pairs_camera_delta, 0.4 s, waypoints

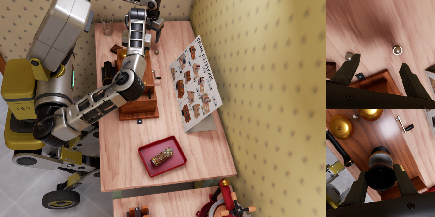R -114 -217 1207, -10 55 83, 98 18 -1, 46. L -65 -366 1451, -10 56 82, 86 46 -20, 73. Base. Camera 1844, 10 -55 -83

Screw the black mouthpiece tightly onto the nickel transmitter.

R: position x=-1 y=+8 z=+12 grip=-10 | base forward=+0 left=+0 turn_left=+0.0
